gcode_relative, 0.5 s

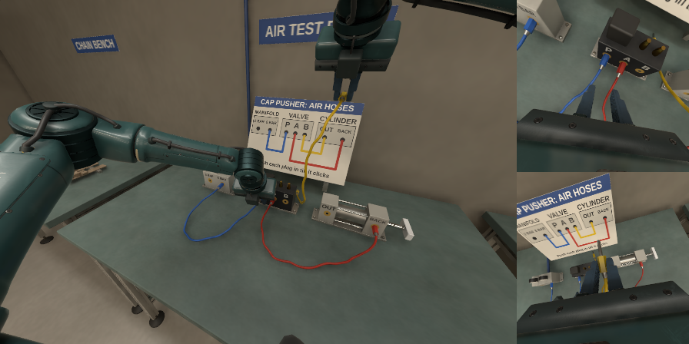R 542 -101 423, 61 -19 -77, -29 -96 0, 14. L 535 81 109, 49 -2 -87, -5 -100 -1, 28. Base. Camera 118 14 472, 84 14 -52, 16 -99 0

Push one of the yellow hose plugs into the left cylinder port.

T1 G91 G1 X-90.4 Y34.7 Z25.1 A0.2 B0.5 C9.9 S0.4
